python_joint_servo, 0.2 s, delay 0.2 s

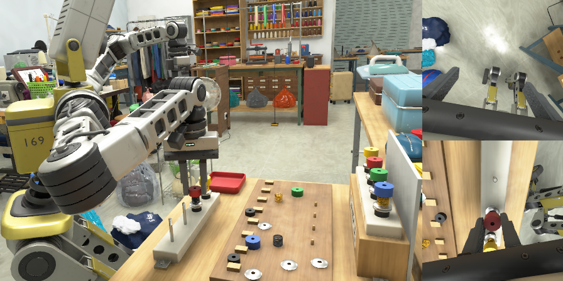R joints 114 99 -95 139 -79 105 -25, 248 -353 73, 0 0 -100, -91 41 0, 27. L joints 134 44 -109 100 123 -97 53, 404 199 212, 0 0 -100, 0 -100 0, 110. Torso joints 284. Base. Camera 32 -1014 377, 35 89 -27, 92 -38 -6
right.servo_j([1.983, 1.735, -1.660, 2.418, -1.375, 1.827, -0.434])
right.gripper.move(0.027)
left.servo_j([2.346, 0.764, -1.911, 1.738, 2.142, -1.702, 0.917])
left.gripper.move(0.110)
torso.move(0.284)
base.move(0.000, 0.000, 0.000)

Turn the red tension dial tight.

right.servo_j([1.942, 1.736, -1.620, 2.416, -1.374, 1.824, 0.468])
right.gripper.move(0.000)
left.servo_j([2.346, 0.765, -1.911, 1.741, 2.141, -1.700, 0.919])
